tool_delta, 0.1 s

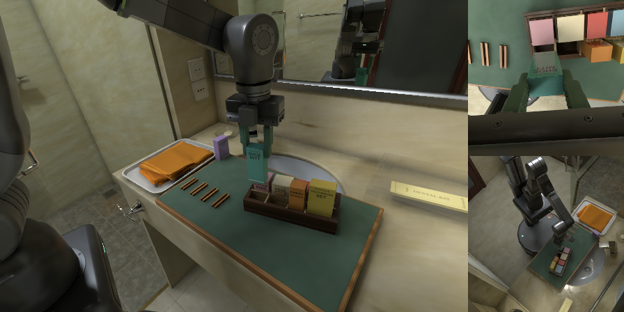R 27 262 449, 0 100 0, 89 0 -45, 40. Camera 463, -5 52 85, 100 10 0

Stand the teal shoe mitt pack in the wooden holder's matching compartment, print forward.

R501497507500501498498
